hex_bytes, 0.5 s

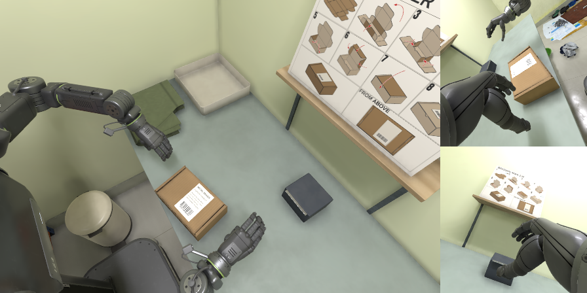R 57 668 183, 40 58 71, 63 -74 25, 61, tips 13 2 105, 18 76 105, 3 76 105, -11 77 102, -23 79 90. L -232 697 430, 3 100 -1, -83 3 55, 62, tips 12 -2 105, 18 -76 105, 3 -76 106, -11 -77 102, -23 -77 91. Base. Camera 1650, -2 84 55, 100 2 0

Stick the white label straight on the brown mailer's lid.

7EA80A7FB8008008003D88008008008008008008008008008008008008008008007FA80A7FE8008008003D2800800800800800800800800800800800800800800800800800800
